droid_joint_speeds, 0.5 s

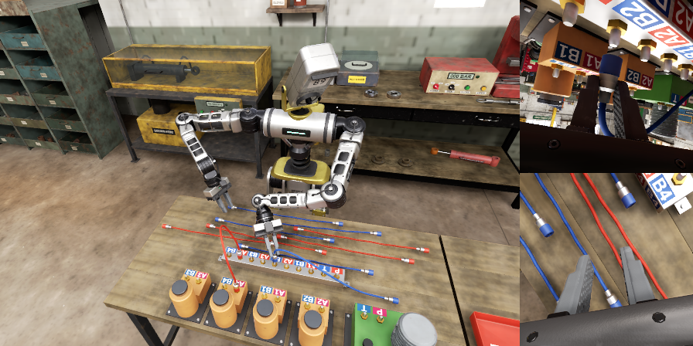R joints 75 82 -90 127 -89 59 -30, 347 -246 960, 12 38 -92, 95 -31 0, 29. L joints 66 -4 -103 80 20 -107 -60, 486 -2 905, 70 44 -56, -53 85 0, 16. Torso joints 469. Base. Camera 1146 199 1838, -74 -27 -62, -29 95 -6

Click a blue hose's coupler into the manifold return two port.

[0.00, 0.00, 0.00, 0.00, 0.00, 0.00, 0.00, 0.74, -0.04, -0.03, -0.01, -0.07, 0.00, 0.03, 0.01, 1.00, 0.000, 0.000, 0.000, 0.000]
